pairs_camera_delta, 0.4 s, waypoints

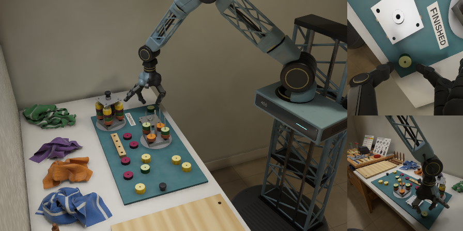R -120 -77 1999, -1 83 55, -99 -10 13, 50, tips 0 -38 176, 30 124 157, 0 35 178, -30 124 157. Camera 1104, 0 -84 -55

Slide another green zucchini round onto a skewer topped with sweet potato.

position x=-1 y=+21 z=+14 rotation rx=+0.0 ry=-0.1 rz=+0.0 grip=-1 thumb thumb_x=+0 thumb_y=+0 thumb_z=+0 index index_x=+0 index_y=+0 index_z=+0 middle middle_x=+0 middle_y=-1 middle_z=+0 ring ring_x=+0 ring_y=+0 ring_z=+1
